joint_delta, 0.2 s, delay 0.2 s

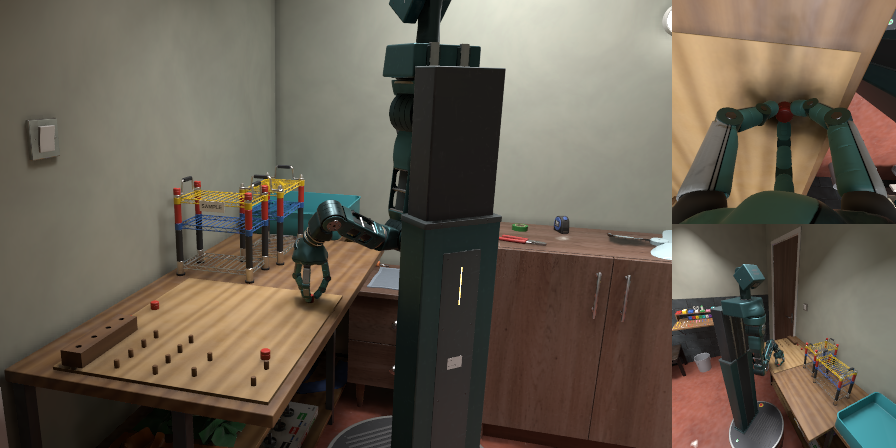R joints -101 -2 119 -40 -102 -118, 91 298 31, 0 0 -100, -91 -42 0, 19, tips 0 -17 153, 16 9 153, -16 9 153. Torso joints 661. Base. Camera -1275 882 603, 87 -42 -24, -43 -90 2

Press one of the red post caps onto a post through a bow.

R500504512498488490500t500529481i466480473m535480473 B500500500
